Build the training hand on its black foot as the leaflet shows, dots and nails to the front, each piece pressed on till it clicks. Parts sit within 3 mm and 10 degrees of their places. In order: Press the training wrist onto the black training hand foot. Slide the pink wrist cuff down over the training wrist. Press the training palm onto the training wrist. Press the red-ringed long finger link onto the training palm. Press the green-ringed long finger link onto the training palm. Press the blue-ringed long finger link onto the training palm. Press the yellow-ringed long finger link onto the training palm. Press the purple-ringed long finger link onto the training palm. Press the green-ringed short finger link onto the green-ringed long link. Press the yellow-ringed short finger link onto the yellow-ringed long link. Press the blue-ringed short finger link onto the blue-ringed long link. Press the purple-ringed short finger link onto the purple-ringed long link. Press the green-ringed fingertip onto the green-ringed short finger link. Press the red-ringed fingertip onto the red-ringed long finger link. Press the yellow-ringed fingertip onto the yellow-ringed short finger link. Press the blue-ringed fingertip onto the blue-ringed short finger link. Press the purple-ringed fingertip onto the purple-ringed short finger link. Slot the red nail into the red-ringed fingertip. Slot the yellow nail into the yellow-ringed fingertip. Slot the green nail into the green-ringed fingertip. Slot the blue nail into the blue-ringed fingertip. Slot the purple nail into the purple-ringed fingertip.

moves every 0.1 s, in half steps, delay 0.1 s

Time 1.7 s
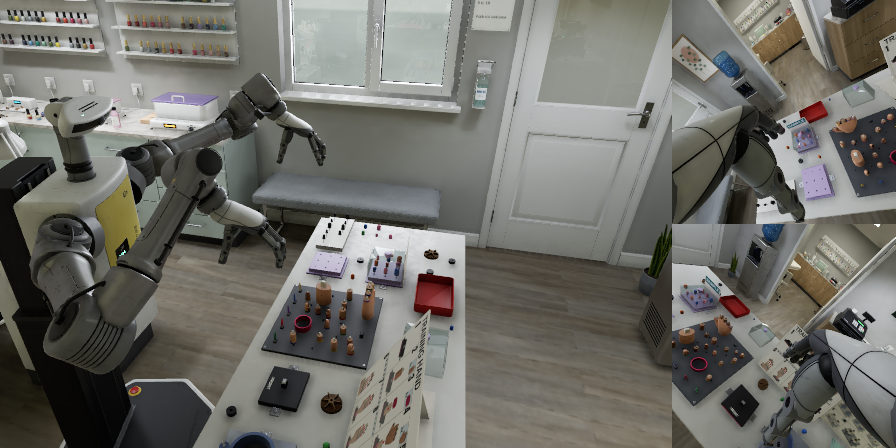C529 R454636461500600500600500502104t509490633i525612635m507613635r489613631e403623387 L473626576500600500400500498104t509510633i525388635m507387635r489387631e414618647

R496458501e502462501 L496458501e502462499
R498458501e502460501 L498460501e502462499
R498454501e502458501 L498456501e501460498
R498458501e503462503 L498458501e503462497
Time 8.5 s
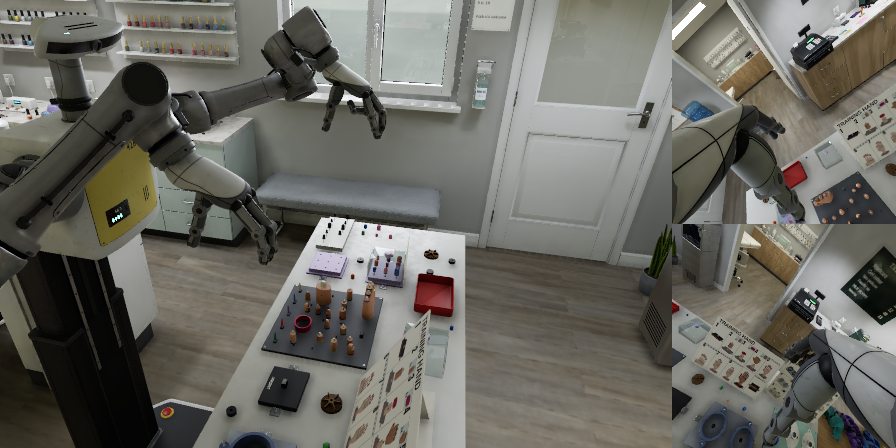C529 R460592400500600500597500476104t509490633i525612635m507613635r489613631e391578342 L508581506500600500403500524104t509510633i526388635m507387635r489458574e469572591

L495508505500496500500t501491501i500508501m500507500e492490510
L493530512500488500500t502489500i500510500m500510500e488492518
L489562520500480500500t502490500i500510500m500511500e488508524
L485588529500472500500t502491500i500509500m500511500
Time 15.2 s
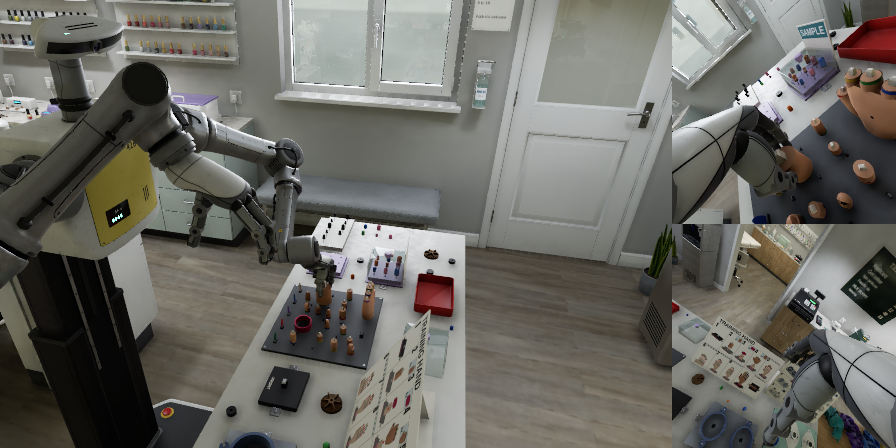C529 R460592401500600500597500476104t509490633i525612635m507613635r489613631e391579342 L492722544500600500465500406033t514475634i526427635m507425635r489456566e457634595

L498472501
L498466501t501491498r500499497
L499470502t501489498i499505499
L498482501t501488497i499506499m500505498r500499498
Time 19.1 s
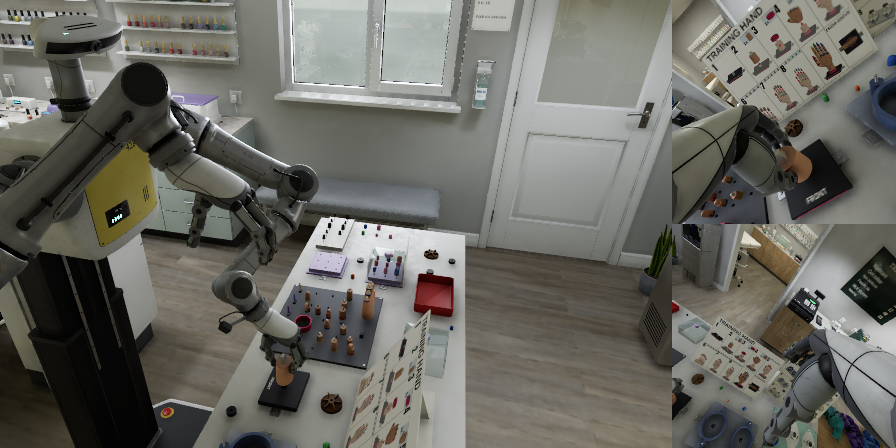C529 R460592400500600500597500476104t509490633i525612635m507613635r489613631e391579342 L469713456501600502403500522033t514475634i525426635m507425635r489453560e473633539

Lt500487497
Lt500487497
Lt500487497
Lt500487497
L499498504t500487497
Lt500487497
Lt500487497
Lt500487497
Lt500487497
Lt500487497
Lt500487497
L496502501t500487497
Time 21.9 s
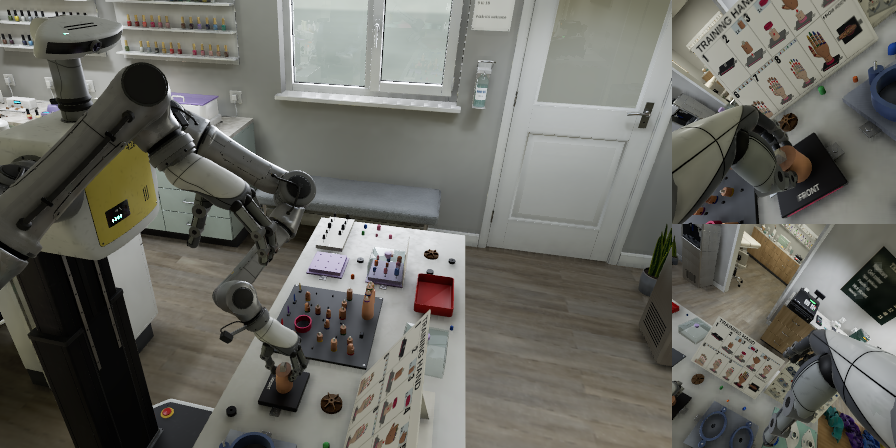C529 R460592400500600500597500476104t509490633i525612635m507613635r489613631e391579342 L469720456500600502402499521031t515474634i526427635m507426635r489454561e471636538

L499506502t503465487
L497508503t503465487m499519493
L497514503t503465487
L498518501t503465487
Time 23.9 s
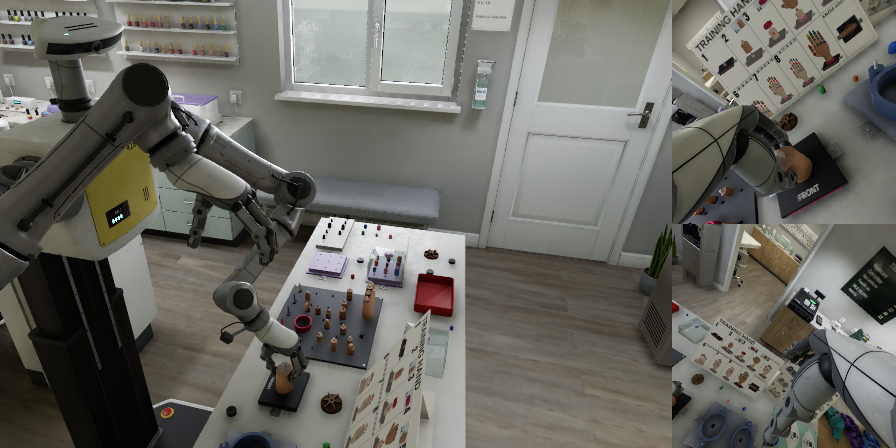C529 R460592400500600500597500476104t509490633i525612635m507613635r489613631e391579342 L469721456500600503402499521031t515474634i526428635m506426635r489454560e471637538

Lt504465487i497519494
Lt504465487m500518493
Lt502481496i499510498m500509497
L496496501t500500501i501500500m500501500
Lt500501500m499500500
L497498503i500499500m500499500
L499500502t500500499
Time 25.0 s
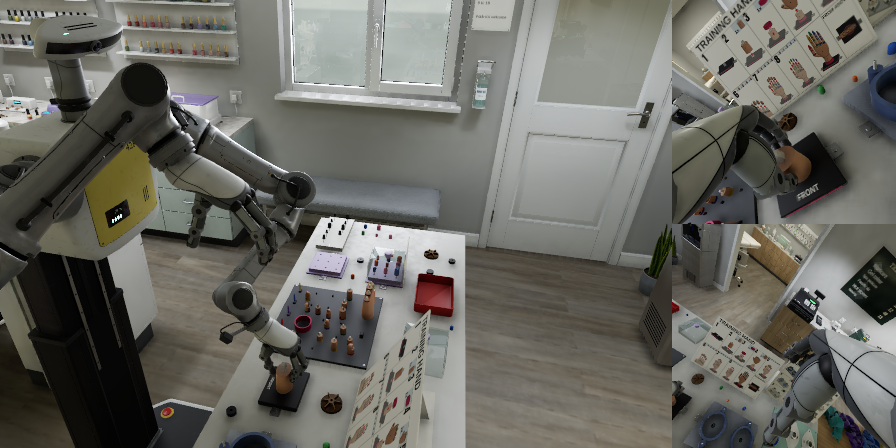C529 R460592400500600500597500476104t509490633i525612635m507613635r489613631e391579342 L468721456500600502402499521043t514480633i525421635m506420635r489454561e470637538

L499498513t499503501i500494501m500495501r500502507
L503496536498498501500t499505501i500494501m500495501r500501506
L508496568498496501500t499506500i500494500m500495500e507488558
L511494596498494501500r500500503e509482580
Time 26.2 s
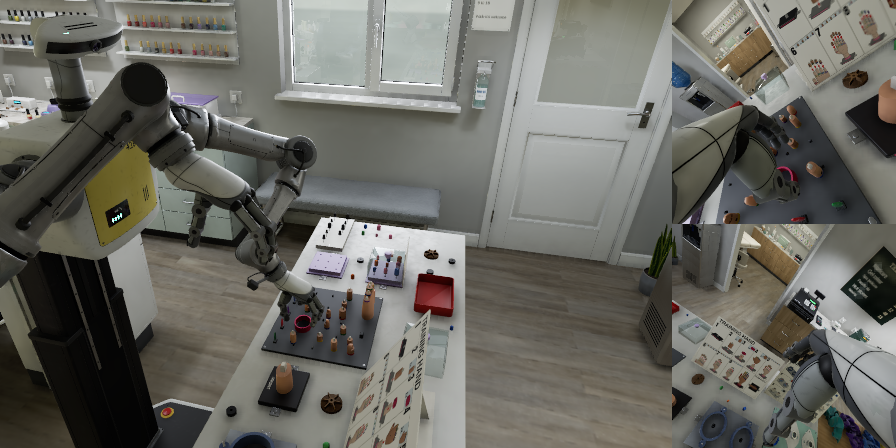C529 R460592400500600500597500476104t509490633i525612635m507613635r489613631e391579342 L476718505500600500401500512060t512487634i526411635m506411635r489457571e469626581

L505496550
L502498522
hold
hold
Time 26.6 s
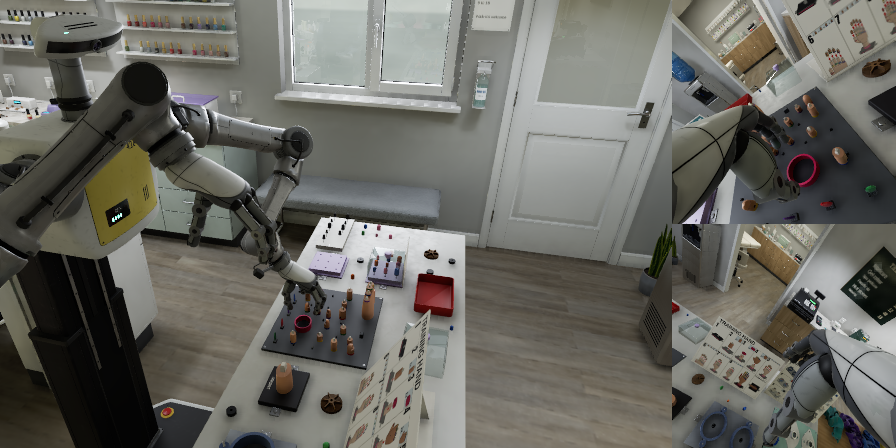C529 R460592401500600500597500476104t509490633i525612635m507613635r489613631e391579342 L477718515500600499401500510060t512487634i526411635m506411635r489457571e465621592

hold
hold
hold
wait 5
L498500501
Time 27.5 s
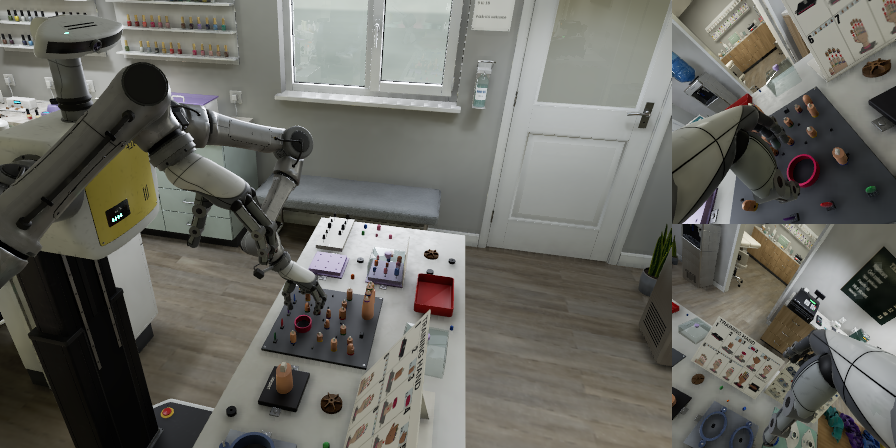C529 R460592400500600500597500476104t509490633i525612635m507613635r489613631e391579342 L477718515500600500401500510060t512487634i526411635m506411635r489457571e465621592

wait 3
L498500501
L498504501500502500500
L496518501500504500500
L496530501500504500500
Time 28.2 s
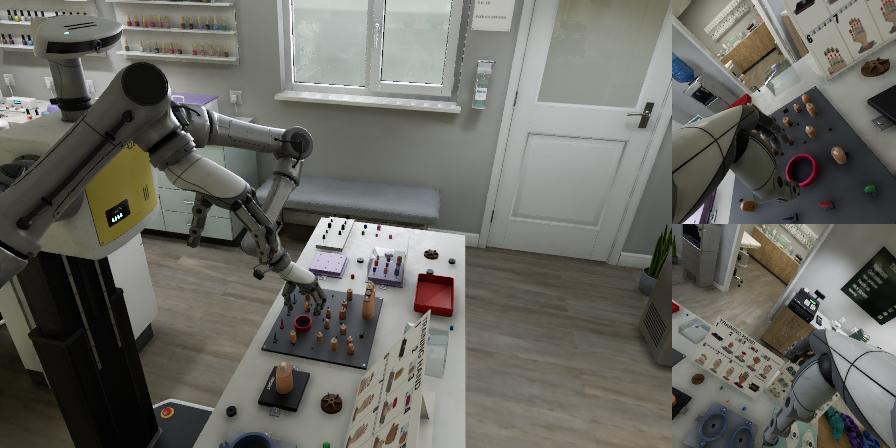C529 R460592400500600500597500476104t509490633i525612635m507613635r489613631e391579342 L477720514500600500401500512060t512487634i526411635m506411635r489457571e465623591

L496538499500504500500
L498538501e498524484
L498532501
L498524501
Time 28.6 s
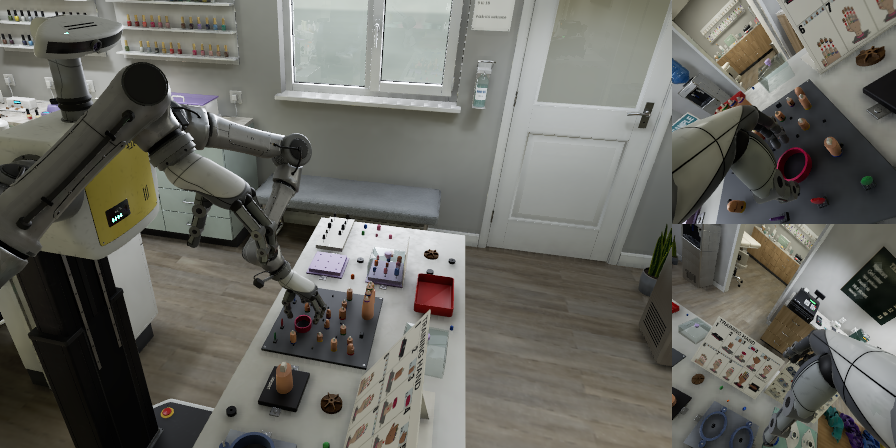C529 R460592400500600500597500476104t509490633i525612635m507613635r489613631e391579342 L477728514500600500401500513060t512487634i526411635m506411635r489457571e464627589

L496514501
L496506501
hold
hold
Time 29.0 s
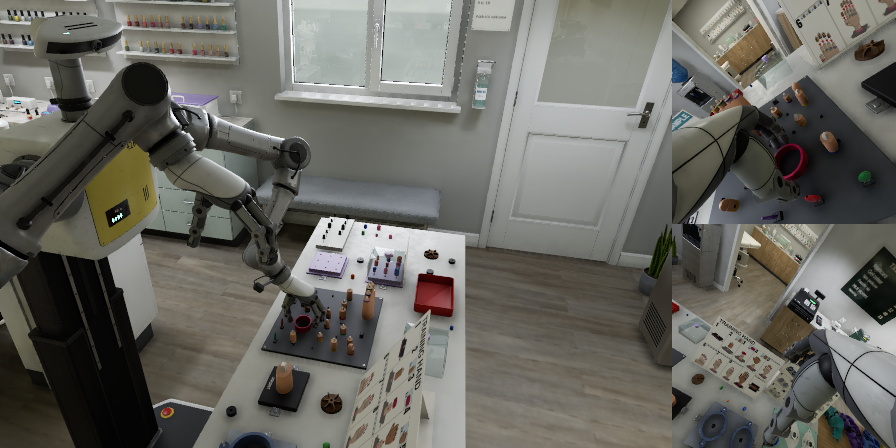C529 R460592400500600500597500476104t509490633i525612635m507613635r489613631e391579342 L477730514500600500401500513060t512487634i526411635m506411635r489457571e463629589

Lt500497500i500502500m500502500
Lt501494500i500505500m500505500
hold
Lt501495500i500505500m501505500
Lt501496500i500505500m501505500
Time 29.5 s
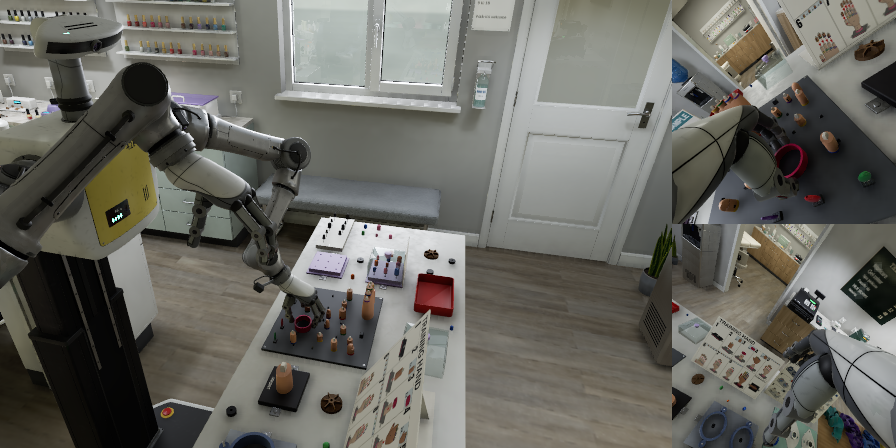C529 R460592400500600500597500476104t509490633i525612635m507613635r489613631e391579342 L477730514500600500401500513050t513482634i526416635m506416635r489457571e463629589

Lm500505500
Lt500502500i500505500m500505500
Lt500498500i500501500m500501500
Lt500492499i500501500m500501499r500500497
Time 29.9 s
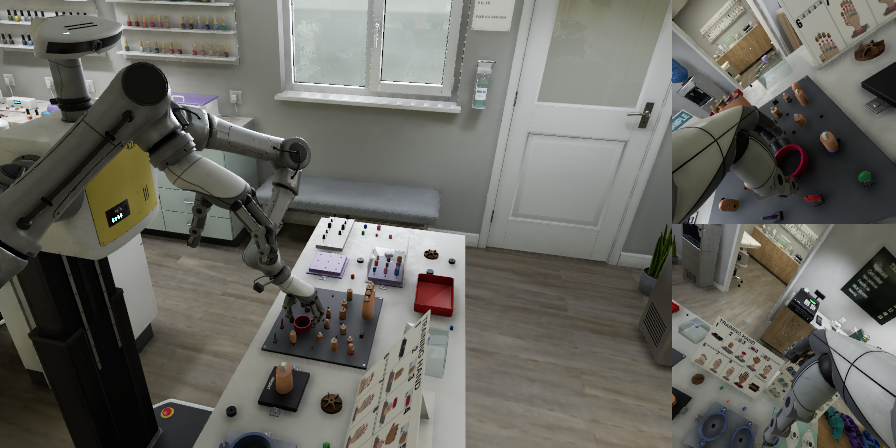C529 R460592400500600500597500476104t509490633i525612635m507613635r489613631e391579342 L477730514500600500401500513046t513483634i526420635m507420635r489457571e463629589

Lt501491499
Lt501491499i500503500m500503499r500500497
L499496502t500493499m500504499r500500497
L498494501t500494499m500505499r500500497
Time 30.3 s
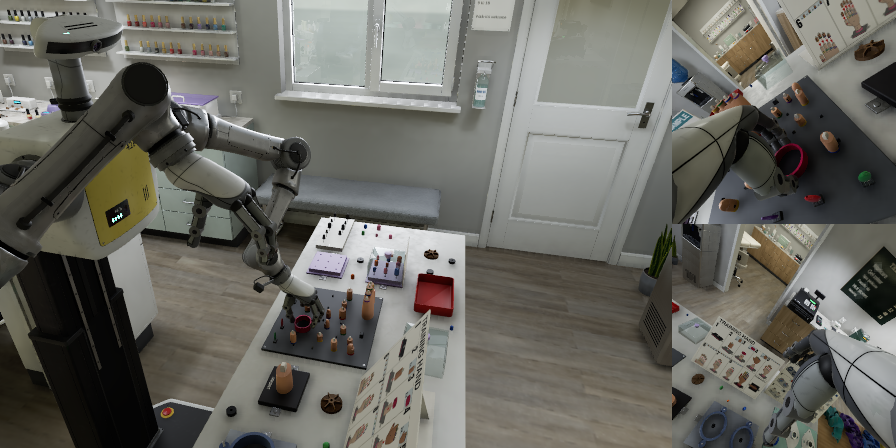C529 R460592400500600500597500476104t509490633i525612635m507613635r489613631e391579342 L477730514500600500401500513045t514480634i526419636m507419635r489456567e463629589

L500488500t500494499i499504499r500500497
L500482500t500493499r500499497
L499474502
L498468501e509478502
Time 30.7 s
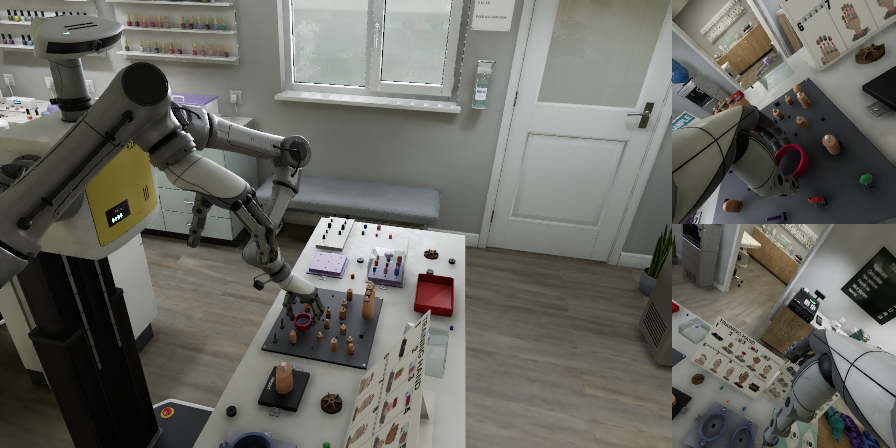C529 R460592400500600500597500476104t509490633i525612635m507613635r489613631e391579342 L477727514500600500401500513045t514480634i526420635m507420635r489456564e464628590

L498472501t500493500m500503500r500499498
L498482501
L498490501
hold
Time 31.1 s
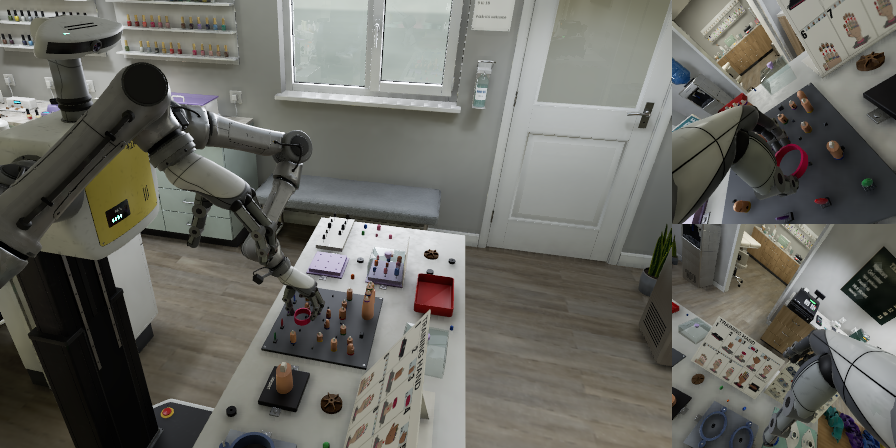C529 R460592400500600500597500476104t509490633i525612635m507613635r489613631e391579342 L477722514500600500401500513045t513480634i525420635m507419636r489455562e465624591

hold
hold
L497496495
L496490485
L492474455502502499500
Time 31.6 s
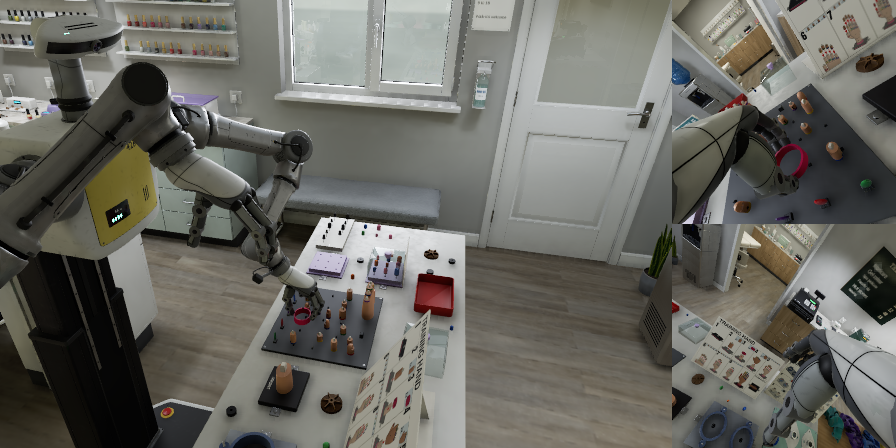C529 R460592401500600500597500476104t509490633i525612635m507613635r489613631e391579342 L476721513500600500401500513045t513480634i525420635m507419636r489455562e465624590

L489460426502504499500e531498438
L485452405502506499500e537498420
L485450396502506499500e536496412
L481456391502506499500e532500402
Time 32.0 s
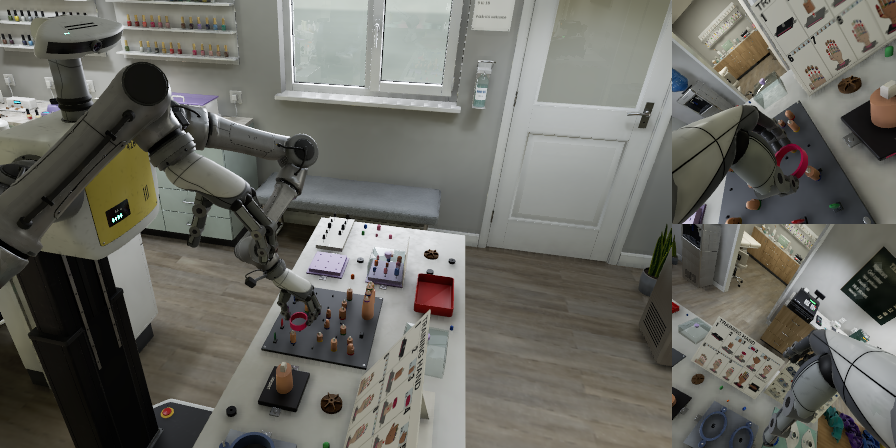C529 R460592400500600500597500476104t509490633i525612635m507613635r489613631e391579342 L474714498500600501401500516045t513480634i525420635m507419636r489455562e470624580

L481464391502506499500e526504396
L482476387502506499500e519510392
L482486385502506499500t500493499e510514390
L483492391500506500500e503512394
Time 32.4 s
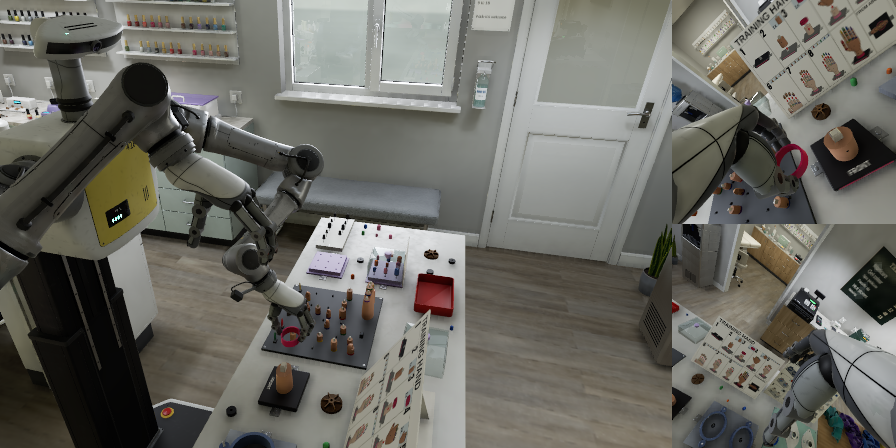C529 R460592400500600500597500476104t509490633i525612635m507613635r489613631e391579342 L471708475500600502402500520045t513480634i525420635m507419636r489455562e475625559

L484496403500504500500e498510405
L489496435
L493496467499502498500
L498498492
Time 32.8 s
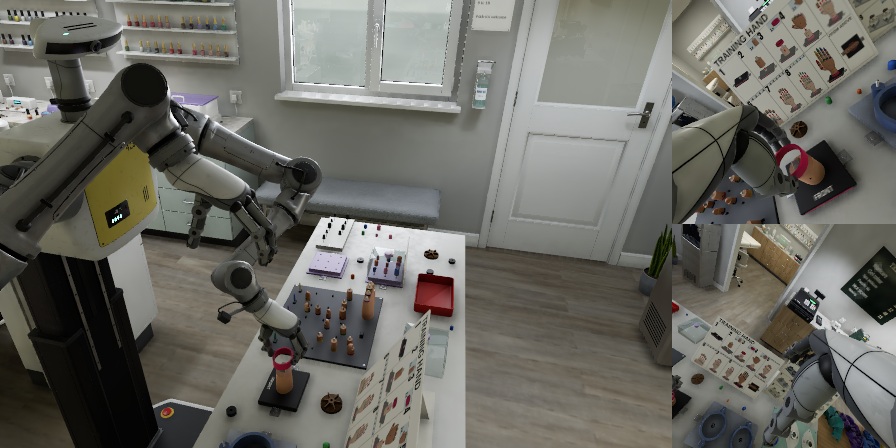C529 R460592400500600500597500476104t509490633i525612635m507613635r489613631e391579342 L469707456501600503403500523045t513480634i525420635m507419636r489455562e475628539

hold
L499500504498500501500t500493499i500503500
hold
L498498501
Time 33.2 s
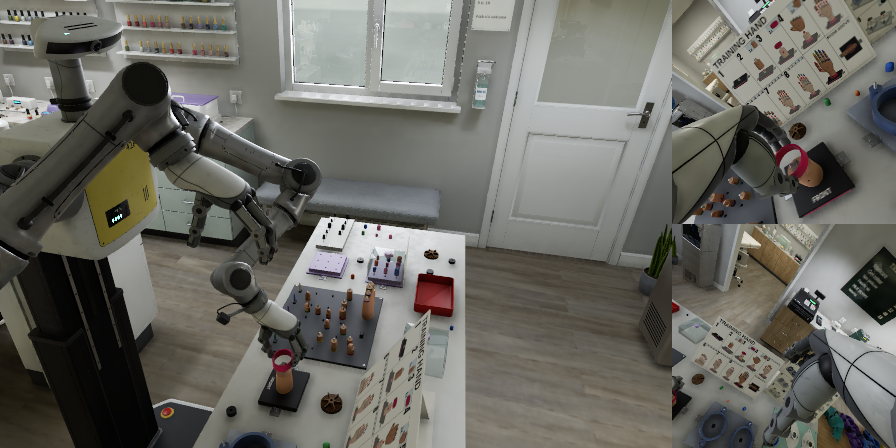C529 R460592400500600500597500476104t509490633i525612635m507613635r489613631e391579342 L469707456501600503403500523045t514480634i526419635m507419636r489455562e475628539

hold
hold
hold
hold
hold
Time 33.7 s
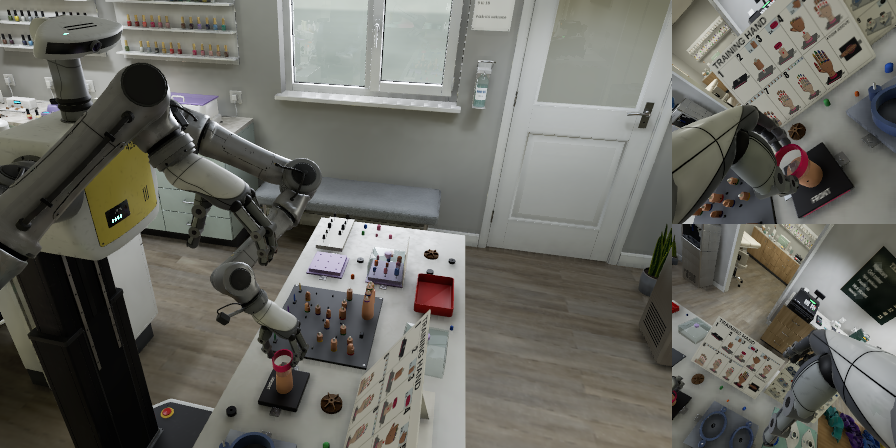C529 R460592400500600500597500476104t509490633i525612635m507613635r489613631e391579342 L469707456501600503403500523045t514480634i526419636m507419636r489455562e475628539

hold
L499498504
hold
hold
hold
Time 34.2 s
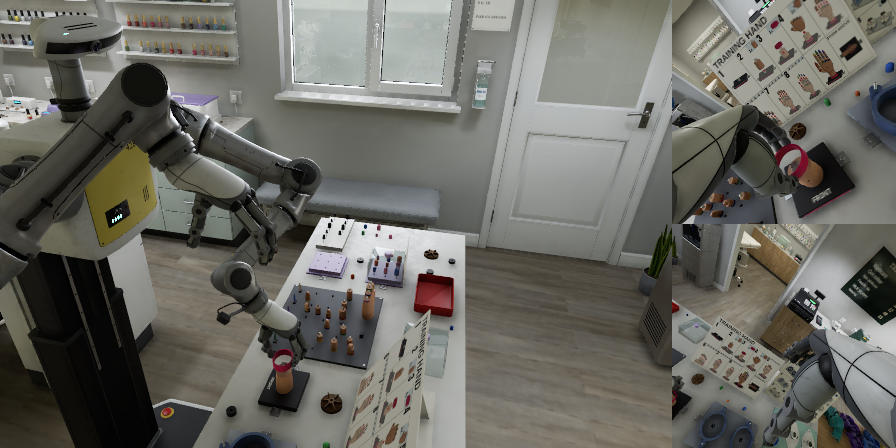C529 R460592400500600500597500476104t509490633i525612635m507613635r489613631e391579342 L469707456501600503403500523045t514480634i526419636m507419636r489455562e475628539

hold
L497502503
L497510505498502499500
L500518506
L499524504
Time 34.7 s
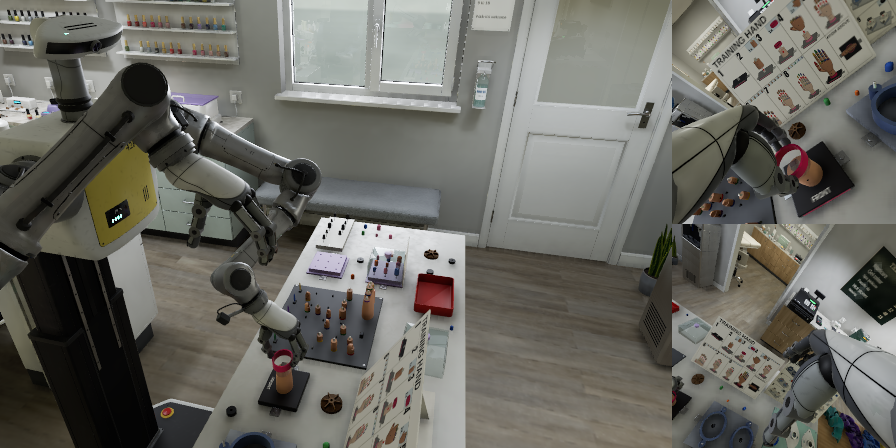C529 R460592400500600500597500476104t509490633i525612635m507613635r489613631e391579342 L468708457501600502403500524045t514480634i526419636m507419636r489455562e474629540

L499526502
L499522502
L499518502e497506497
L499518502e497506497
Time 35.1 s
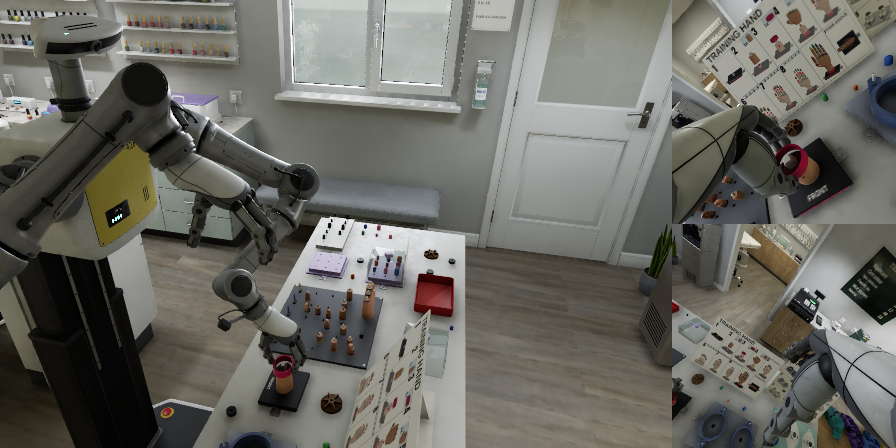C529 R460592400500600500597500476104t509490633i525612635m507613635r489613631e391579342 L469714457501600502403501524045t514480634i526419636m507419636r489455562e473632540

L499522502e495510497
L499528502e491516498
L499534502e489520497
L499536502e489522497
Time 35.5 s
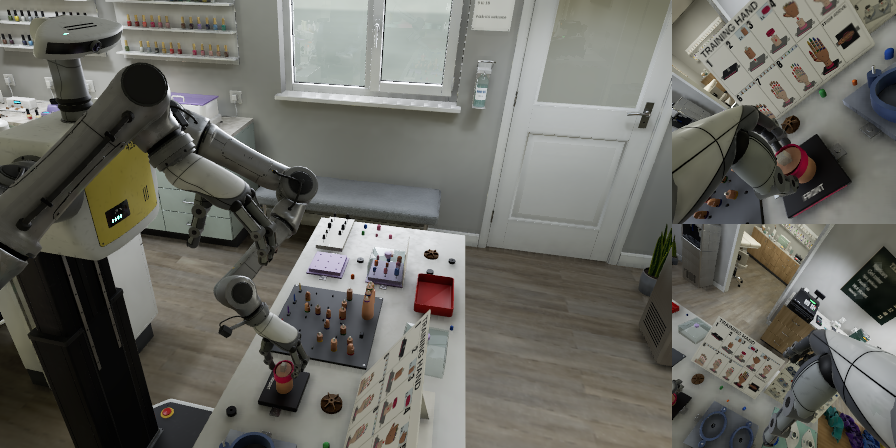C529 R460592400500600500597500476104t509490633i525612635m507613635r489613631e391579342 L469719457501600502403501524045t514480634i526419636m507419636r489455562e472634539

L499536502e489520497
L499530502e491516496
L499522502
L499514502
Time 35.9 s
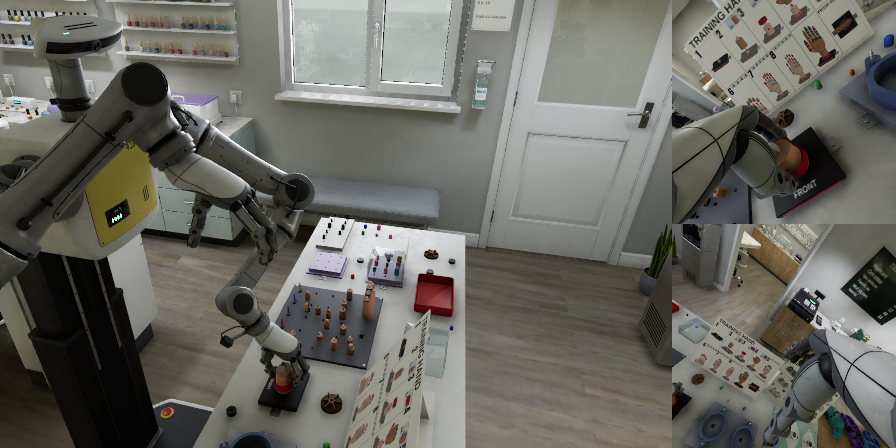C529 R460592400500600500597500476104t509490633i525612635m507613635r489613631e391579342 L469727457501600502403501524045t514480634i526419636m507419636r489455562e469639538

L499506502
L499502502
hold
hold
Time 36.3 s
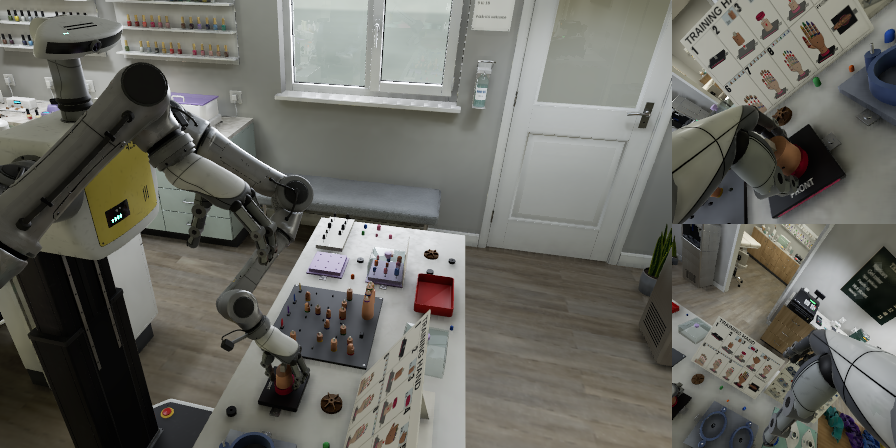C529 R460592400500600500597500476104t509490633i525612635m507613635r489613631e391579342 L469728457501600502403501524047t513481634i526418636m507418636r489455561e469640538

Lt500495499
Lt500498500i500501500m500501500
Lt500501500i500499500m500499500
hold
Lt500501500i500499500m500499500
Lt500501500i500499500m500499500
Lt500503500i500497500m500497500
Lt499506500i500493500m500493500r500501502
Lt499505500r500503505
Lr500502509
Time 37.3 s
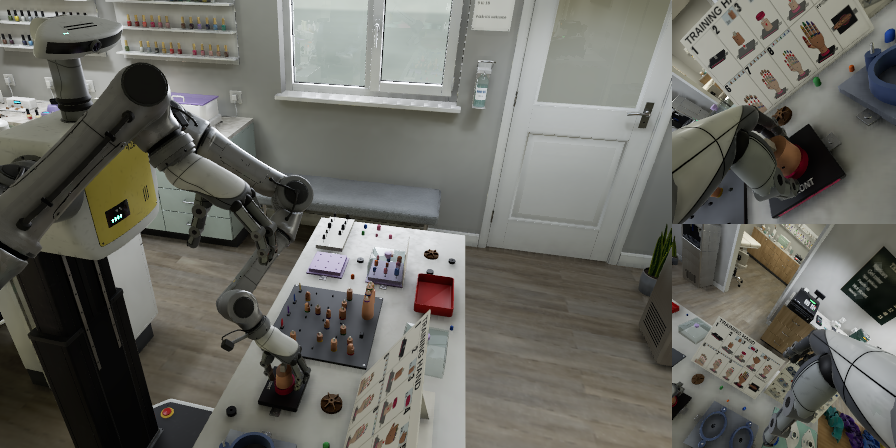C529 R460592400500600500597500476104t509490633i525612635m507613635r489613631e391579342 L469728457501600502403501524056t513485634i526413636m507413636r489455562e469640538

Lr500501509
Lr500500508
Lr500500507
L500500500r500499508
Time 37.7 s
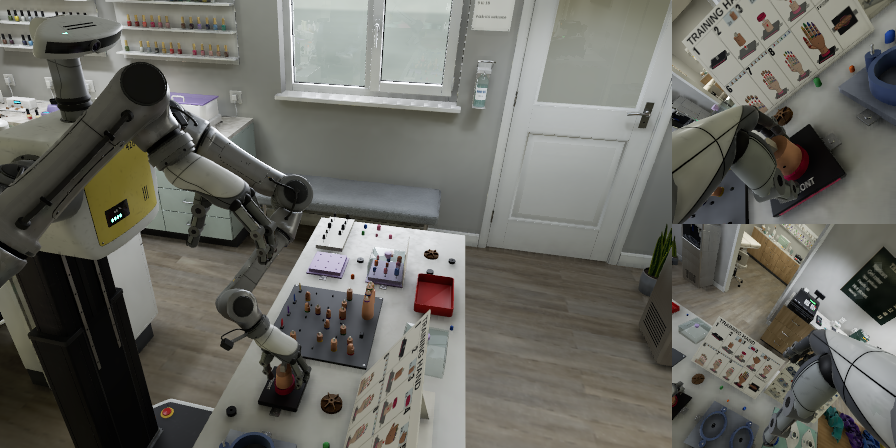C529 R460592400500600500597500476104t509490633i525612635m507613635r489613631e391579342 L469728457501600502403501524060t512487634i526411636m507411636r489458569e469640539

L500492500
L500470500r500497507
L500446500e518468506
L501428502r500499498e524456506
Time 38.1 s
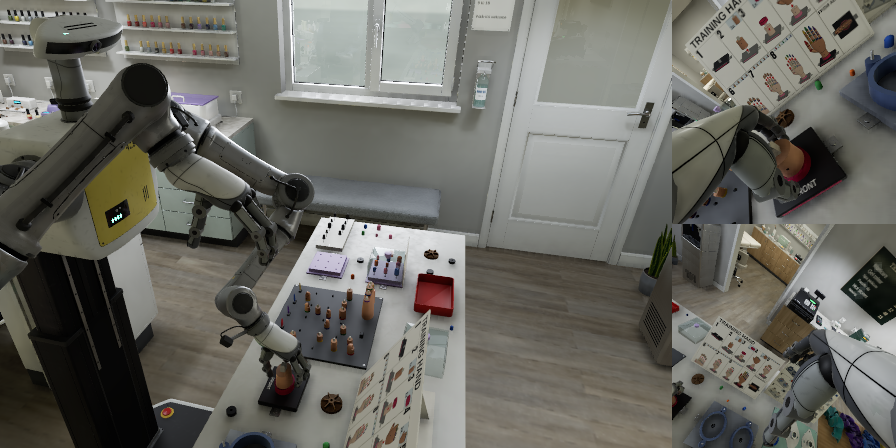C529 R460592400500600500597500476104t509490633i525612635m507613635r489613631e391579342 L469724457501600501403501524060t512487634i526411636m507411636r489456576e470639539

L499422504t500498500i500502500m500503500r500501495e522456506
L502424508t501495500i500505500m500506500r500501495e521456509
L507430512t501492500i500508500e521454515
L519444526t501496500i500505500m500506500e518458530
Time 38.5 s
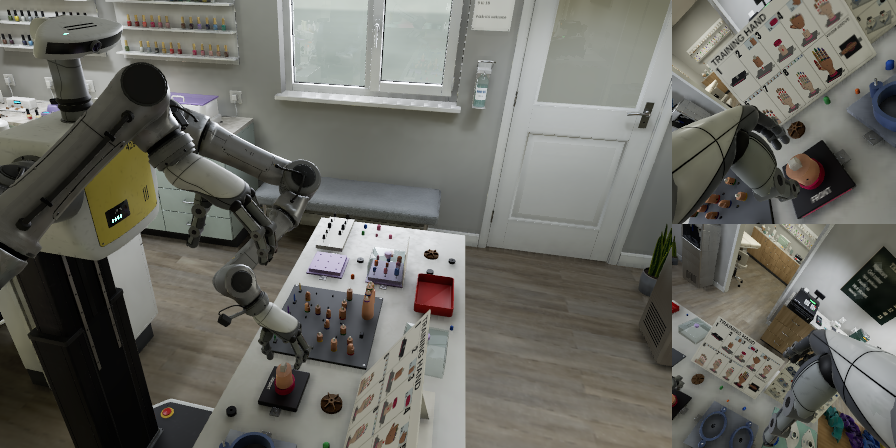C529 R460592400500600500597500476104t509490633i525612635m507613635r489613631e391579342 L469709457501600501403501524054t513485634i526414636m507415636r489456572e474630541

L534456543t501496500i500506500m500506500e517458547
L549476566t501496500e513460571
L561488583t500501500i500501500m500501500e507462587
L570498591498498501500t500496500i499503500m499503499r500500499e501464595
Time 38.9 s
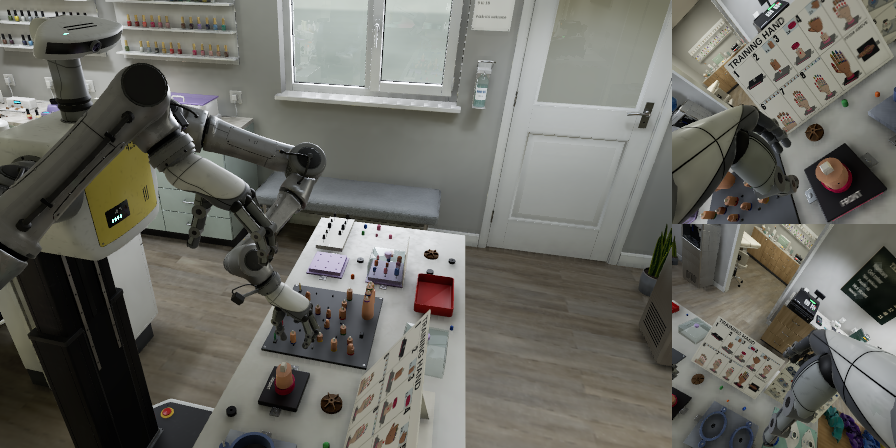C529 R460592400500600500597500476104t509490633i525612635m507613635r489613631e391579342 L477701467501600501403501524042t514479634i526421636m507421636r489456572e477621550

L570500591t500498500i500501500m500500499r500500499e496464592
L572500591i500501500r500501500e490464587
L572498591i500499500m500499500r500500501e485466585
L570500593e482468579
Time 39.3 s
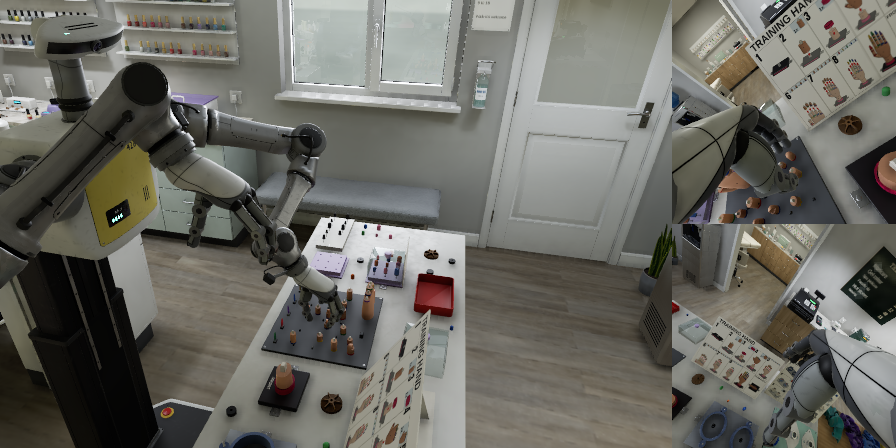C529 R460592400500600500597500476104t509490633i525612635m507613635r489613631e391579342 L492701486501600501403501523039t514477634i526422636m507422635r489457571e477614570

L570500593e480468574
L572500592e479466568
L572500592498500501500
L572498591
